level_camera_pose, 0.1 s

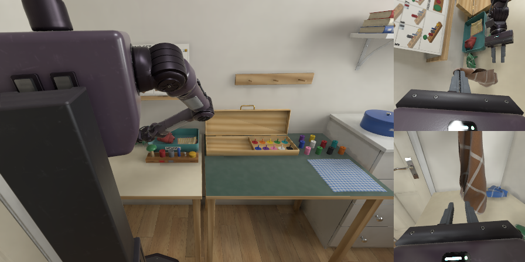R -469 513 839, -98 21 5, 5 0 100, 26. L -559 275 861, 49 60 63, 1 72 -69, 2. Base. Camera 1482, -1 48 88, 100 2 0
R383628460402521505505500600026 L360569465549560563501572431002 B500500500

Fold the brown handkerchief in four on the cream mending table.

R376630461402521496496502600020 L360569465549560563501572431000
